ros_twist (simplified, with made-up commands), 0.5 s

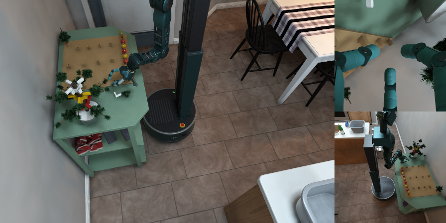R 426 155 936, 85 2 -53, 49 33 81, 36, tips 0 -26 152, 23 13 153, -23 13 153. Base. Camera 288 1121 2048, -12 -52 -85, -98 20 2

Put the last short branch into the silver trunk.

twist: {linear: {x: -0.011, y: 0.007, z: -0.006}, angular: {x: -1.02, y: 0.01, z: 0.75}}
gripper: {position: 0.036}
thumb: {thumb_x: 0.000, thumb_y: 0.000, thumb_z: 0.000}
index: {index_x: 0.000, index_y: 0.000, index_z: 0.000}
middle: {middle_x: 0.000, middle_y: 0.000, middle_z: 0.000}
cmd_vel: {linear: {x: 0.000, y: 0.000}, angular: {z: 0.000}}
